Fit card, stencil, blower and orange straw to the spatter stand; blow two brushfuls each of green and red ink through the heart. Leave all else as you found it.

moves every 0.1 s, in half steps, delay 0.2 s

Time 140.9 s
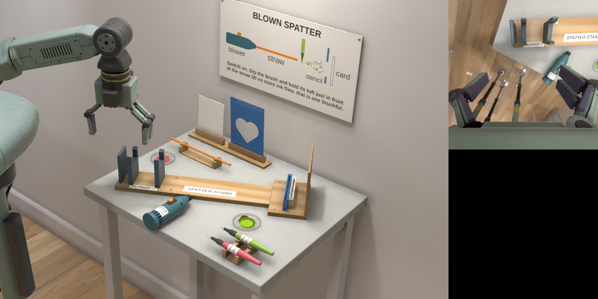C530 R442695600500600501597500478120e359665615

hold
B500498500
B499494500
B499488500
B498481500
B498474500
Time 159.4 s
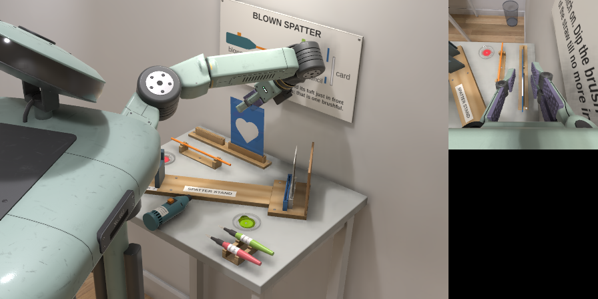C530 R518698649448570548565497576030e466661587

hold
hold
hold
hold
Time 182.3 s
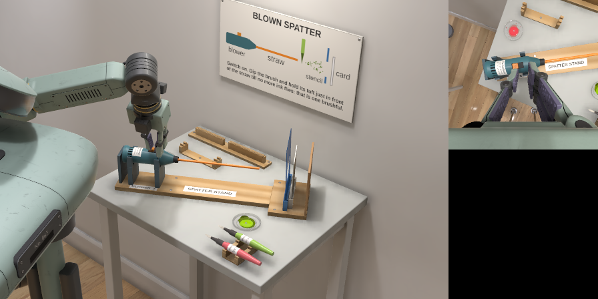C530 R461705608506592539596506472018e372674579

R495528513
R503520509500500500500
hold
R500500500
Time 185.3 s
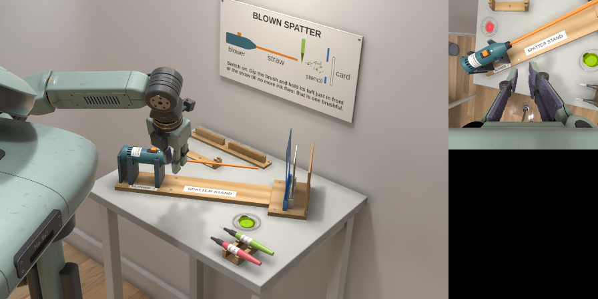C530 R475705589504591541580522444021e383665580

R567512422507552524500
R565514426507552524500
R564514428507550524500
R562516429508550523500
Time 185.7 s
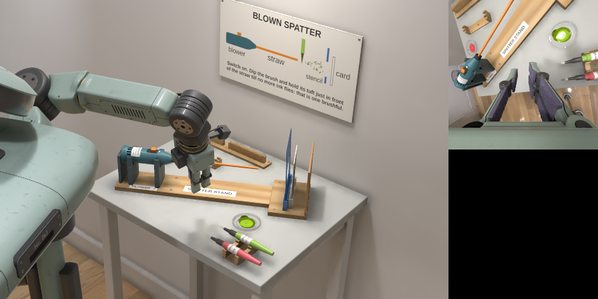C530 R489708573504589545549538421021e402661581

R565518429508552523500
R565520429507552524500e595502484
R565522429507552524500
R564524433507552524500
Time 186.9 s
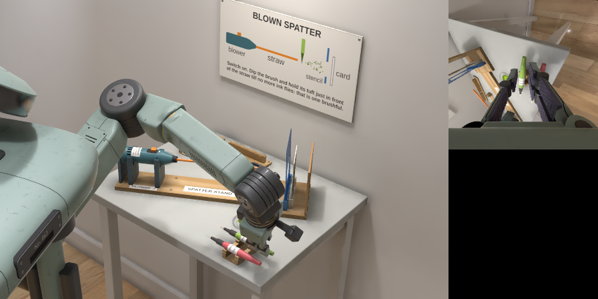C530 R523723538510585551449549429021e452661569

hold
hold
R501512507
R504524516
R502530520
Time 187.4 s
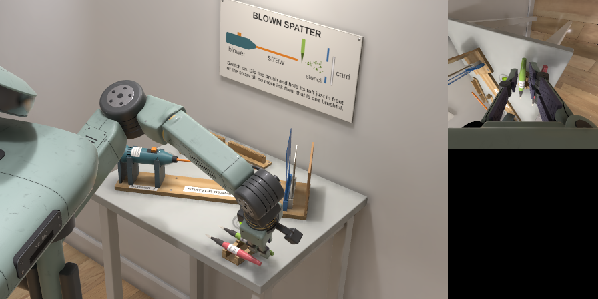C530 R523725540510585551449549429021e452662570

R502528517500502500500
R501516510
R501506504
hold
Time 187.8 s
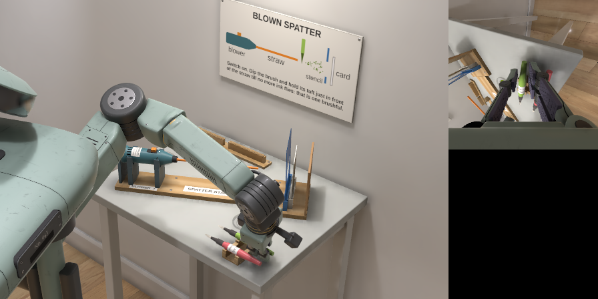C530 R524730543510585551449549429021e451665572

R500500500500500500488
hold
hold
hold
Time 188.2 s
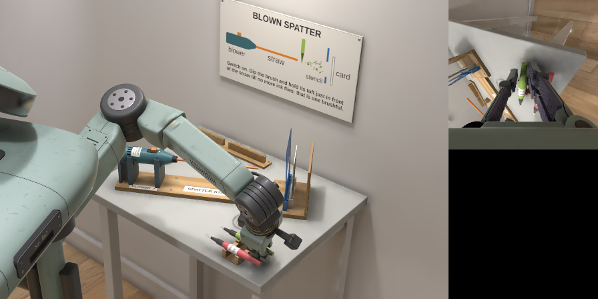C530 R524731543510585551449549430021e451665572

hold
hold
R500500500500500500495
R500500500500500500504
hold
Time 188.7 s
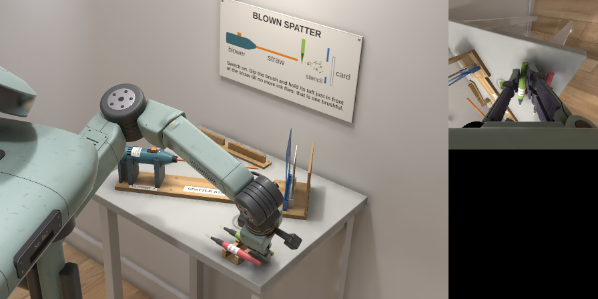C530 R524731543510585551449549430013e451665572

hold
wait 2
R499476501499498499500
R498454507497494491500
R495448518495486477500e461498520
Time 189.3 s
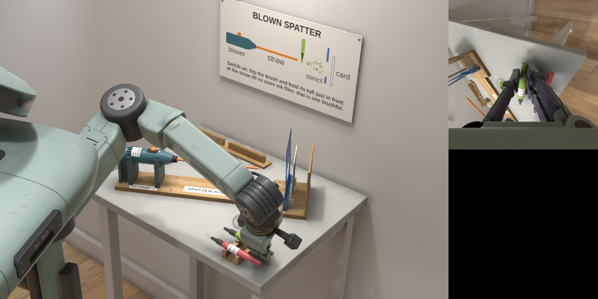C530 R524731543510585551449549429013e451665572

R492456530492478463500e448528541
R491458537491474456500e437530544
R491458539491470450500e428518538
R491458542490468449500
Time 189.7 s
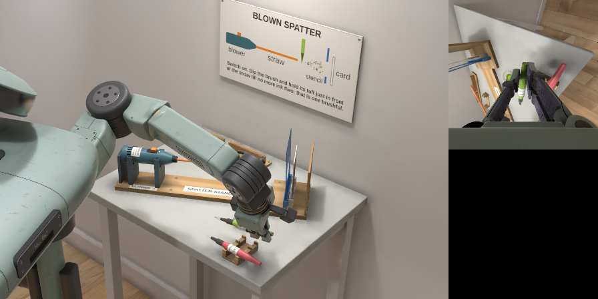C530 R523720548521585549467553422013e444666576

R492462541490470449500
R492464541490470449500
R492464541490470449500
R492466541490470449500
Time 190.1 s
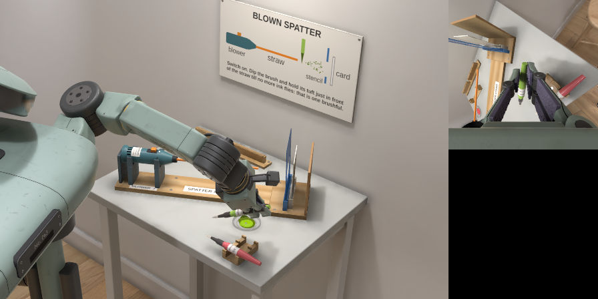C530 R521712556540577550505552415013e429669583

R494468539490470449500
R494470539490470449500
R495474541490468449500e469544516
R496478540490468449500e471530511
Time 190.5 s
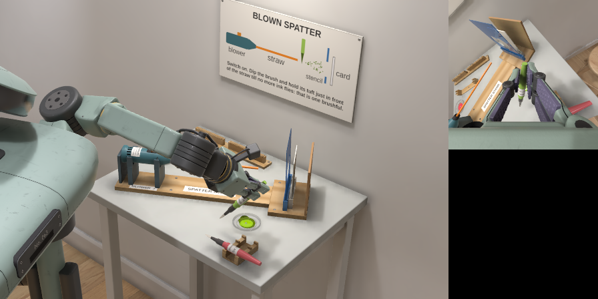C530 R519705565555563555541537416013e416674587

R496480540490470449500e474520505
R496482537491470450500
R498490532491474453500
R500508523494482467500
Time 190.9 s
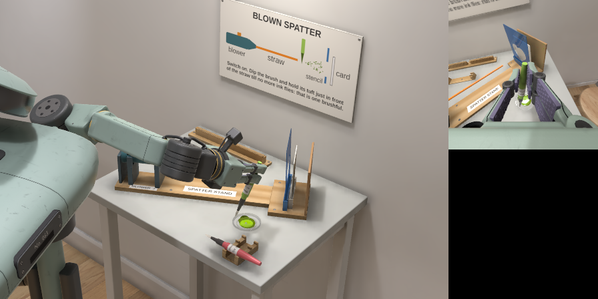C530 R518700573562546564568510427013e410680589

R500520514498490483500
R501518504
R500508500499498499500
hold
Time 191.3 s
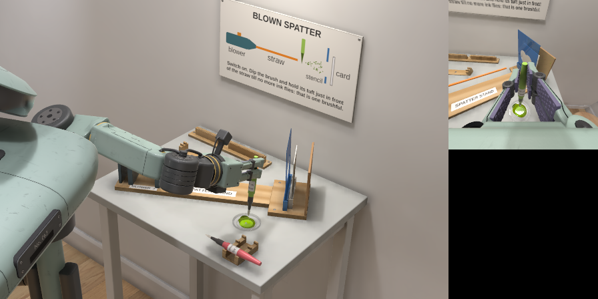C530 R518702578563536569576493435013e409687591

hold
R501510501
R503520503
R501522501
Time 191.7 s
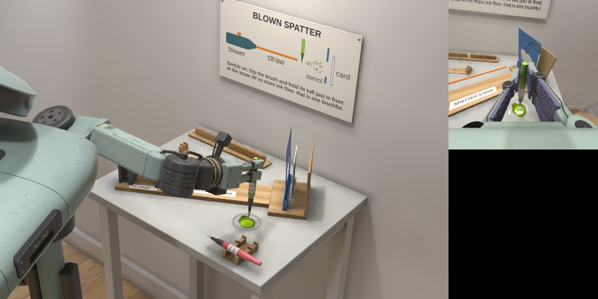C530 R518702577562536569576492436013e409688591

R501518501
hold
R500506500
hold
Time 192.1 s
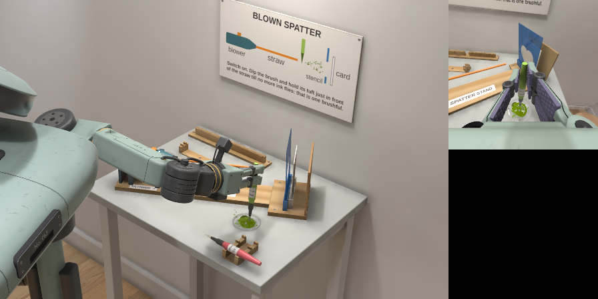C530 R519706578562536569576492436013e410690591

hold
hold
hold
hold
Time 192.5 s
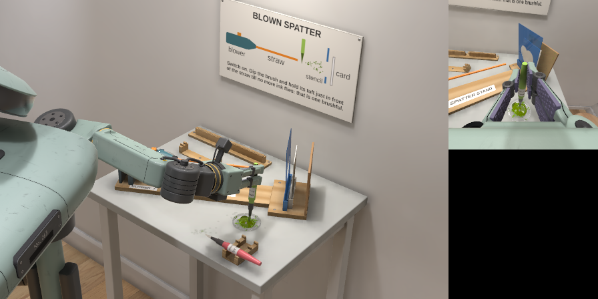C530 R518706578562536570576492436012e410690591

hold
hold
hold
R501484504498500504500
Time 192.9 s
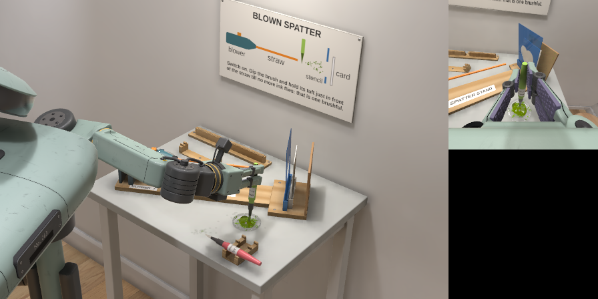C530 R518706578562536570576492436012e410690591

R507462513496500507500
R519444534491502511500
R531442556488502517500
R541450577485502520500
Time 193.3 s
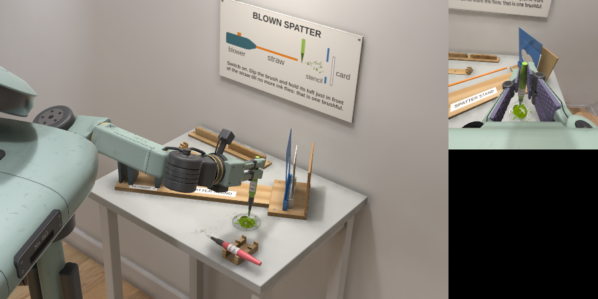C530 R519701580561539569576494436013e410688591

R546460586485502520500
R546470586487502518500
R544480580488502517500
R530490566494500511500
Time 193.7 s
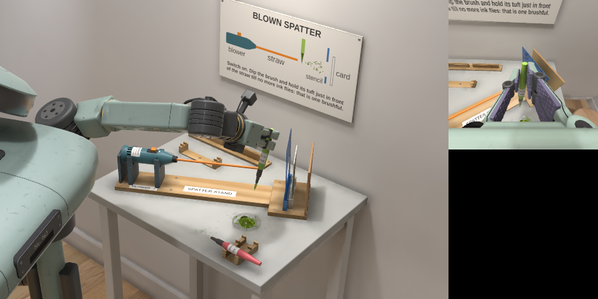C530 R528691596555555563576498435013e413682590

R516496548497500506500
R505500526
R501500510
hold
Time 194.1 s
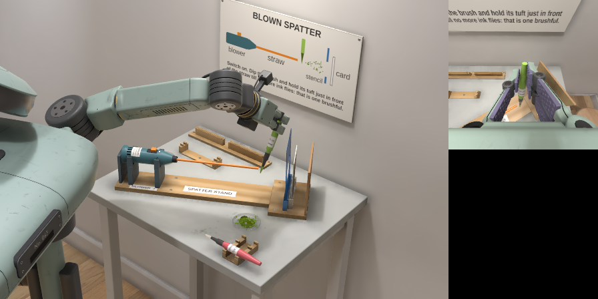C530 R534689608551562560576500435013e419680589

hold
hold
hold
hold
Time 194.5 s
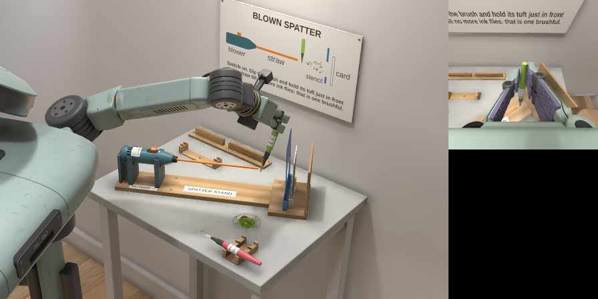C530 R534689609551562560576500435013e419680589

hold
hold
hold
hold
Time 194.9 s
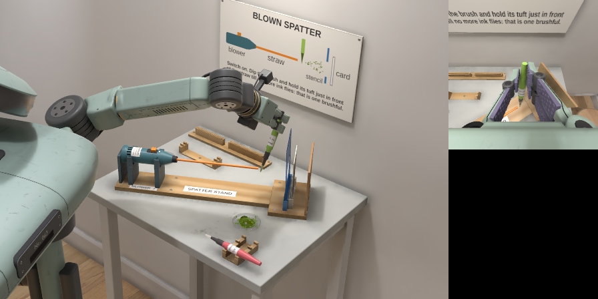C530 R534689609551562560576500435013e419680589

hold
hold
hold
hold
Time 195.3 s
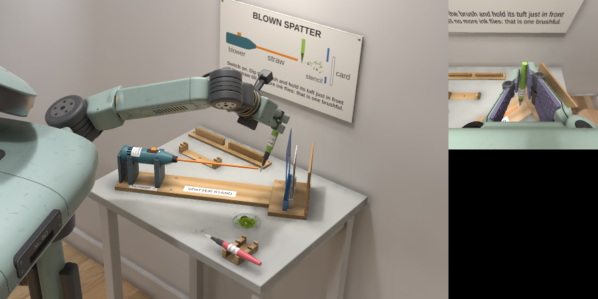C530 R534689609551562560576500435013e419680589

R491504473503500497500
R479510443504500493500
R463520419509498486500
R452530407513498482500
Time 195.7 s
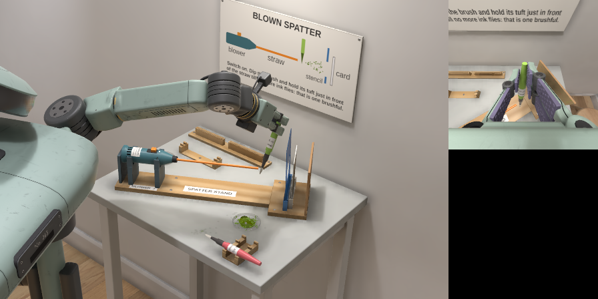C530 R533690605552560561576500435013e418680589

R448540403515498478500
R450546407516498476500
R462546431513498479500
R477542458509498486500
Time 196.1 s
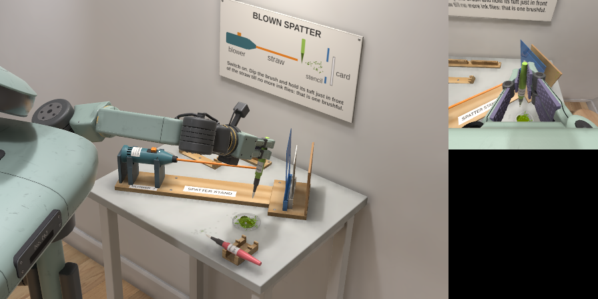C530 R523696586559546566576495435013e411683590

R489538480504498493500
R496534493503500497500
R500522500
hold
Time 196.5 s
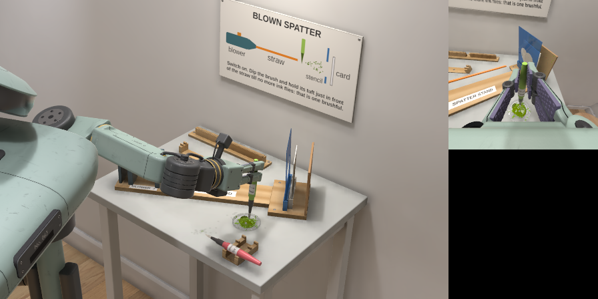C530 R518704578562536570576492436013e409688591

hold
hold
hold
R503482503497500503500
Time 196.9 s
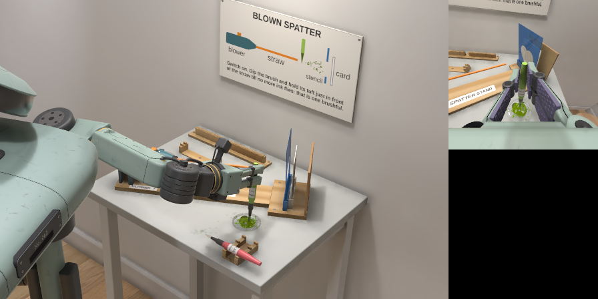C530 R518706578563535570576492436012e409689591

R505458511496500507500
R518442533491500511500
R530442557488502517500
R544450580487502521500
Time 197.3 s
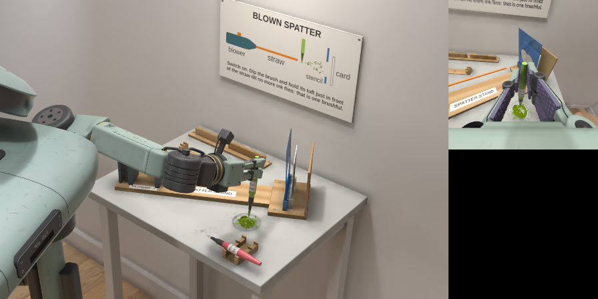C530 R519702579562538569576493436012e409687591

R548460587485502522500
R548470587485502520500
R542478579488502517500
R530488566494502511500
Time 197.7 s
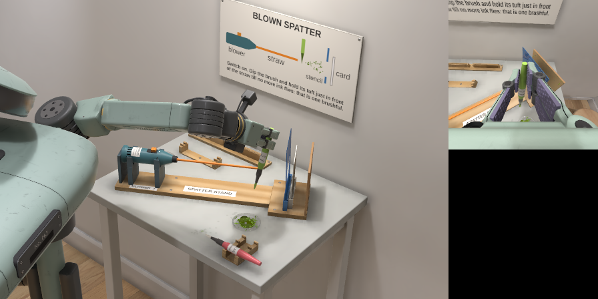C530 R528691596555555563576498436012e413682590

R517496550497502506500
R507500527500500500500
hold
hold
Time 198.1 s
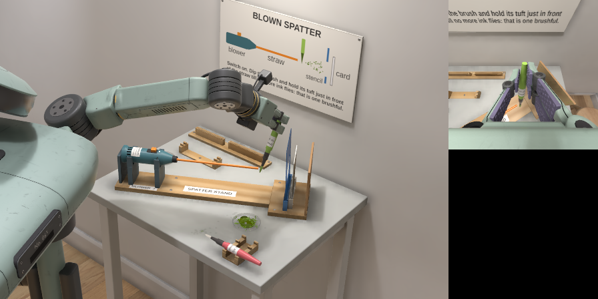C530 R534689608551562559576500435012e418680589

hold
hold
hold
hold
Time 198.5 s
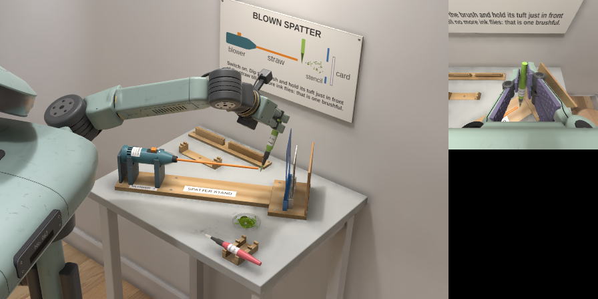C530 R534689608552561560576500435012e418680589

hold
hold
hold
hold
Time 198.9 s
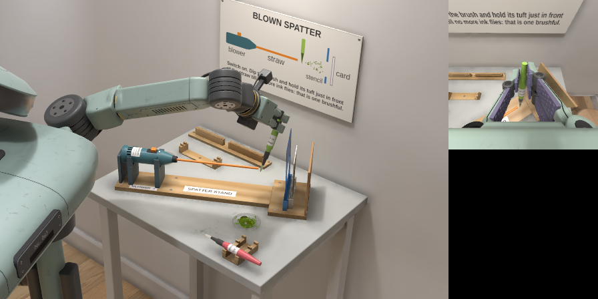C530 R534689608552561560576500435012e418680589

hold
hold
hold
hold
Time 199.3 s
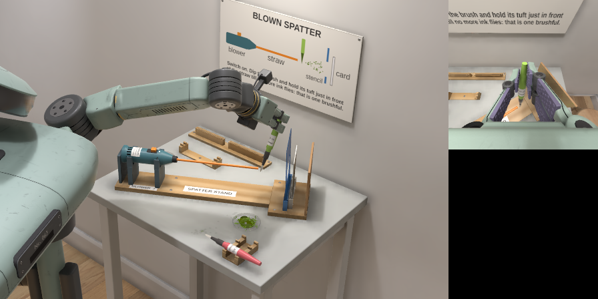C530 R534689608552561560576500435012e418680589

R493504476501504507500
R484510449503512514500
R475520422508522526500
R468532412511532537500
